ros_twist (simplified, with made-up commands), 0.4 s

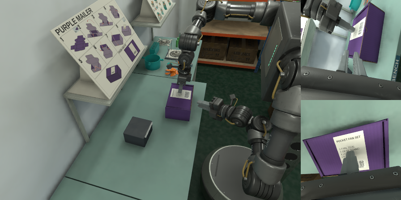R 498 8 108, 7 12 -99, 14 -98 -11, 0. L 366 110 137, 89 -38 -26, -29 -4 -96, 13. Base. Camera 301 857 841, 30 -67 -68, -93 -37 -5

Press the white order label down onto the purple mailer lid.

right_twist: {linear: {x: -0.006, y: -0.002, z: -0.033}, angular: {x: 0.00, y: 0.00, z: 0.00}}
right_gripper: {position: 0.000}
left_twist: {linear: {x: -0.002, y: 0.009, z: 0.002}, angular: {x: 0.00, y: 0.00, z: 0.00}}
left_gripper: {position: 0.013}
cmd_vel: {linear: {x: 0.000, y: 0.000}, angular: {z: 0.000}}
